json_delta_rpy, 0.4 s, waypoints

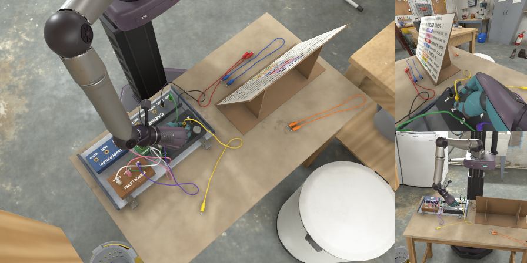R 418 -113 70, -33 54 -77, 86 52 0, 1, tips 15 34 125, 16 56 127, 7 44 67, -10 42 60, -21 40 54. Base. Camera 845 -332 1149, -33 21 -92, 63 77 -5

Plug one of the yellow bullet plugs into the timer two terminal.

{"arm": {"position": {"x": -2.4, "y": -1.2, "z": -0.6}, "grip": 0.00, "thumb": {"thumb_x": 2.0, "thumb_y": 10.5, "thumb_z": -2.9}, "index": {"index_x": 2.0, "index_y": -10.6, "index_z": -4.1}, "middle": {"middle_x": 0.0, "middle_y": 0.5, "middle_z": -1.5}, "ring": {"ring_x": 0.0, "ring_y": 0.0, "ring_z": -1.0}, "little": {"little_x": 0.3, "little_y": 0.1, "little_z": -0.6}}, "base": {"forward": 0.2, "left": 0.2, "turn_left": 0.0}}
